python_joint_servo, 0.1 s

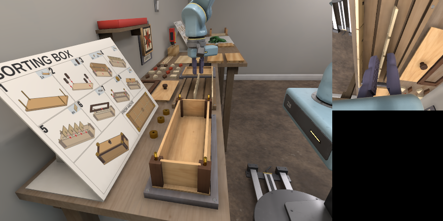R joints 9 32 -10 115 0 39 29, 498 -127 104, 0 0 -100, 90 44 0, 15. Torso joints 528. Base. Camera 443 574 297, 23 -86 -46, -97 -22 -7
arm.servo_j([0.156, 0.562, -0.169, 2.006, -0.006, 0.683, 0.499])
arm.gripper.move(0.015)
torso.move(0.528)
base.move(0.000, 0.000, 0.000)

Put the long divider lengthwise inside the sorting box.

arm.servo_j([0.211, 0.615, -0.227, 1.934, 0.048, 0.718, 0.641])
